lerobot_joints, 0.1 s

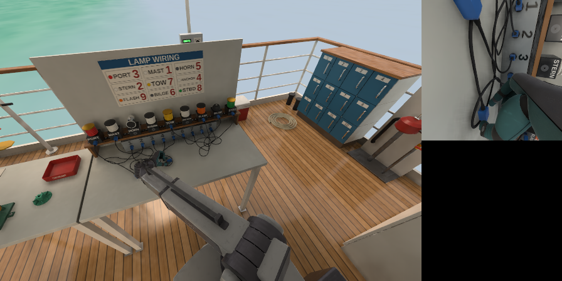R joints -24 72 153 -64 -61 30, 720 113 23, 5 -77 -63, 100 7 0, 14, tips 15 24 122, 15 70 123, 6 36 87, -9 32 78, -18 32 70. Torso joints 674. Base. Camera 27 136 836, 64 -31 -71, -44 -90 0
{"j1.pos": -24.4, "j2.pos": 72.4, "j3.pos": 153.4, "j4.pos": -64.3, "j5.pos": -61.0, "j6.pos": 30.2, "grip.pos": 15, "thumb_x.pos": 14.6, "thumb_y.pos": 24.1, "thumb_z.pos": 121.9, "index_x.pos": 15.0, "index_y.pos": 70.1, "index_z.pos": 122.9, "middle_x.pos": 6.3, "middle_y.pos": 36.2, "middle_z.pos": 86.8, "ring_x.pos": -8.8, "ring_y.pos": 31.6, "ring_z.pos": 78.3, "little_x.pos": -18.1, "little_y.pos": 32.2, "little_z.pos": 70.1, "t1.pos": 673.5, "forward.pos": 0.0, "left.pos": 0.0, "turn_left.pos": 0.0}

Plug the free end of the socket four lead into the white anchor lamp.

{"j1.pos": -24.3, "j2.pos": 71.5, "j3.pos": 155.3, "j4.pos": -64.7, "j5.pos": -60.4, "j6.pos": 31.1, "grip.pos": 15, "thumb_x.pos": 14.7, "thumb_y.pos": 24.2, "thumb_z.pos": 122.0, "index_x.pos": 15.1, "index_y.pos": 70.8, "index_z.pos": 122.8, "middle_x.pos": 6.3, "middle_y.pos": 36.3, "middle_z.pos": 86.5, "ring_x.pos": -8.7, "ring_y.pos": 31.2, "ring_z.pos": 77.7, "little_x.pos": -17.6, "little_y.pos": 32.8, "little_z.pos": 70.8, "t1.pos": 673.5, "forward.pos": 0.0, "left.pos": -0.2, "turn_left.pos": 0.0}
